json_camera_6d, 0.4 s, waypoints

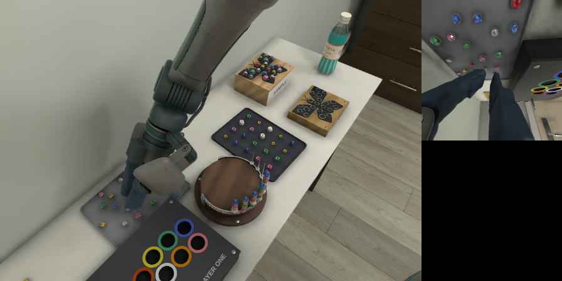R -154 120 569, -41 85 34, 54 52 -66, 14. Base. Camera 565, 0 -63 -78
{"arm": {"position": [-0.154, 0.120, 0.569], "rotation": [0.734, 0.091, 0.673, 0.540, 0.524, -0.659], "gripper": 0.014}, "base": [0.000, 0.000, 0.000]}

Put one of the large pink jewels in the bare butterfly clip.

{"arm": {"position": [-0.150, 0.104, 0.586], "rotation": [0.428, 0.277, 0.861, 0.747, 0.427, -0.509], "gripper": 0.014}, "base": [0.000, 0.000, 0.000]}
